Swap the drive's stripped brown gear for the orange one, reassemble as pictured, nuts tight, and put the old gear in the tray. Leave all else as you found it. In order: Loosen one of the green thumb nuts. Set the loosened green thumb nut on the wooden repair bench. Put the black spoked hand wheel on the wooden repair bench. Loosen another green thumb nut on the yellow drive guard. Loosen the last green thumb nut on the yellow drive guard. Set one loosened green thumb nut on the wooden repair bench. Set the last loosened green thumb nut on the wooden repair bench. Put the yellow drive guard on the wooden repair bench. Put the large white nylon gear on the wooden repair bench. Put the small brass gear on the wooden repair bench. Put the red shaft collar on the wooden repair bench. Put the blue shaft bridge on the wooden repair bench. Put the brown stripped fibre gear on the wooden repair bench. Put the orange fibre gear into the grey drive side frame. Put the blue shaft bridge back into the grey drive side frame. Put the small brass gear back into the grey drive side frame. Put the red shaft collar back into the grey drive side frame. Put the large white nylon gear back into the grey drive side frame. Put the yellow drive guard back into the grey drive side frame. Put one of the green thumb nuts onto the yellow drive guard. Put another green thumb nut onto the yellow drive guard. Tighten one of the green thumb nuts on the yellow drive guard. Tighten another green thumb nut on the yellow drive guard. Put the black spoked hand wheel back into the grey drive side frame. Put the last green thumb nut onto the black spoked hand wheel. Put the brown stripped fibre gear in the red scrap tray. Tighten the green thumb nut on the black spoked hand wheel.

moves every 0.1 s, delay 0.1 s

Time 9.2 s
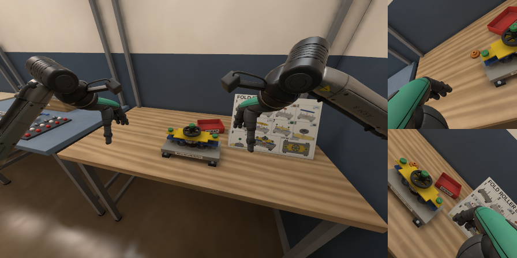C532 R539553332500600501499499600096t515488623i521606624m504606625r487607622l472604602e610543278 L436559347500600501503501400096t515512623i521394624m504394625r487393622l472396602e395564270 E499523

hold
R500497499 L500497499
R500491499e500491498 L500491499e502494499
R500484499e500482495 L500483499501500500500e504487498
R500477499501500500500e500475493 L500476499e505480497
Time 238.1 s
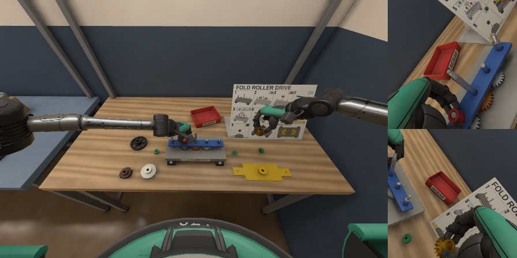C548 R571599342500600500453500588015t516531624i524560625m506562625r490543556l478542551e629533252 L490626346500600501453501412019t514471624i524437625m506437625r490457556l478458551e406545294 E500547

R462504503 L499492500500501500500t500506500i500494500m500494500r500501501l500501501
R456507504e488495533 L499483500t500510500i500490500m500489500r500501502l501502504
R452509504e483493539 L497475498500502500500t501508500r500502506l500501503
R450509504500500501500 L494471495500503500500m501494500r500501504l501502505e488480494
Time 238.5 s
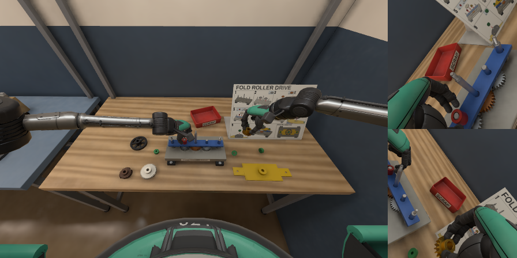C548 R557601343500600500453500588015t516531624i524560625m506562625r490543556l478542551e625532263 L490623346499600501453501412030t514476625i524431625m506431625r490458557l478459552e405544293 E500547

R450510503 L483474489500504500500r500502506l500500503
R451509504 L473480482500506500500r500501505l500500503
R454509503 L462491474499506500500l500500502
R459507503 L456497471499506500500
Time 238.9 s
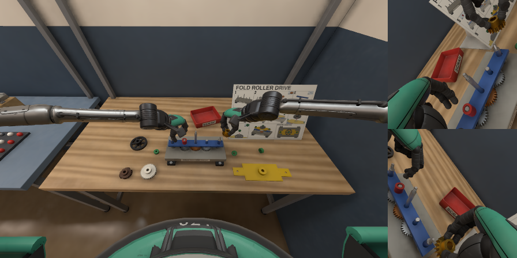C548 R536605345499600499453500588015t516531624i524561625m506562625r490543556l478542551e615531279 L483613342500600502447501415040t515481624i524426625m507425625r490460564l478460557e396537287 E500547

R465509501 L455504470499507500500r500500501
R472511502 L456510470499507500500l501500501
R481513501 L460518472499507500500
R488513501500500501500 L465526476499506500500
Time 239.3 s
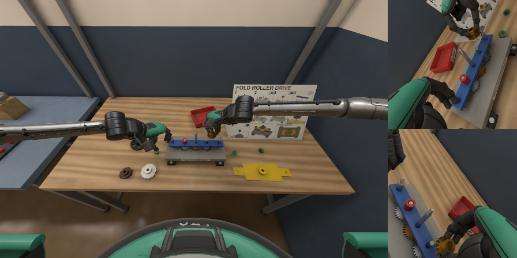C548 R521609346499600499453500588015t516531624i524561625m506562625r490543556l478542551e606534290 L465614330500600502440501420040t515481624i524426625m507425625r490460566l478460558e382536268 E500547

R494509500 L472531481498506500500l500501501
L478533485499505500500
L483531488499504500500
L486528490499504500500
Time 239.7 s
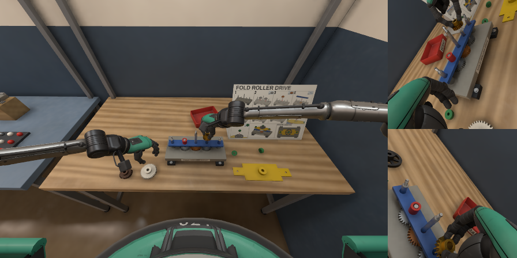C548 R517613346498600499453500588015t516531624i524561625m506562625r490543556l478542551e603537292 L453626321500600501433501426040t515481624i524426625m507425625r490460566l479461559e377539257 E500547

L488523492500503500500
R500499500 L490517493500502500500
L494510495
L498503499500501500500
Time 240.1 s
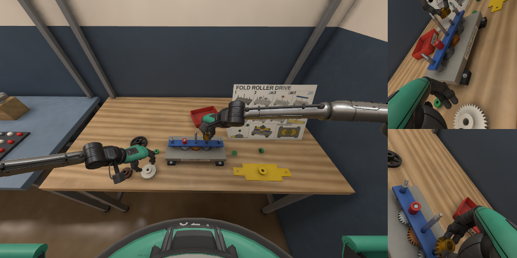C548 R517613346498600499453500588015t516531624i524561625m506562625r490543556l478542551e603537292 L448636317500600500430500429040t515481624i524426625m507425625r490460566l479461560e377541255 E500547

hold
hold
R500503500500500499500e498498502 L501507500
R500506499e496499503 L502513500
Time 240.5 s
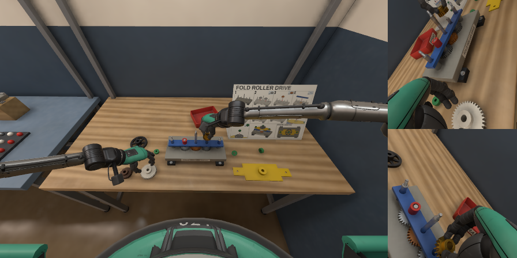C548 R517613346498600499453500588015t516531624i524561625m506562625r490543556l478542551e603537292 L447637317500600500429500429040t515481624i524426625m507425625r490460566l479461560e377541255 E500547

R500507499501500499500 L501515500
R500507499501500499500 L501512501
R500507499 L501511500
R500506500 L501508500
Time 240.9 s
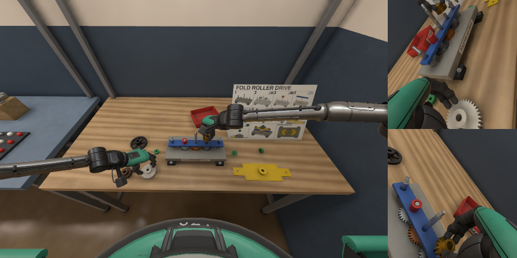C548 R518616346500600500453500588015t516531624i524561625m506562625r490543556l478542551e602537293 L448642317500600500429500429040t515481624i524426625m507425625r490460566l479461560e378543258 E500547

R500505500
R500505500 L500501500
hold
hold
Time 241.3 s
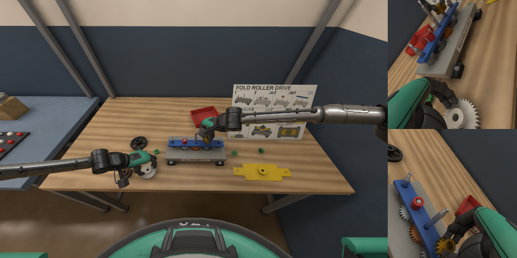C548 R517619346500600500453500588015t516531624i524561625m506562625r490543556l478542551e602539293 L448644317500600500429500429040t515481624i524426625m507425625r490460566l479461560e379544259 E500547

hold
R501506499 Lt500497500i499502500m500503500
R500511499 Lt500495500i499505500m500505500
R500512499 Lt500495500m500505500
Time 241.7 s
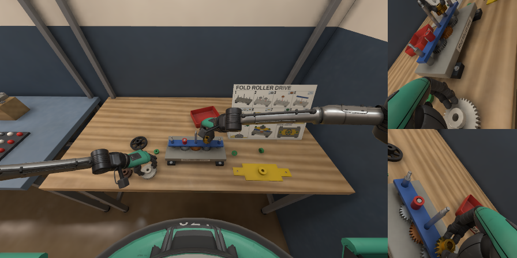C548 R517619346500600500453500588015t516531624i524561625m506562625r490543556l478542551e601539293 L448644317500600500429500429040t515481624i524426625m507425625r490460566l479461560e379544259 E500547

R500509499i497489497m501493497 Lt500495500i500504500m500505500
Lt500496500i500504500m500505500
R500501499 Lt500496500i500504500m500505500
Lt500501500i500504500m500501500
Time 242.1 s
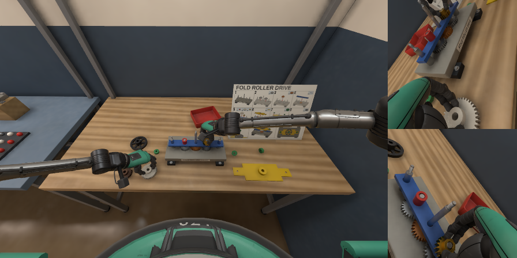C548 R518624346500600500453500588016t516531624i523561626m507562625r490543556l478542551e601542293 L448644317500600500429500429028t515475625i523431625m507432626r490460566l479461560e379544259 E500547

Li500502500
Lt500492498m500504498l500500499
Lt501484497i500504499m499507498r500500497l501500497
L500498499t501488497i500503499m500505498
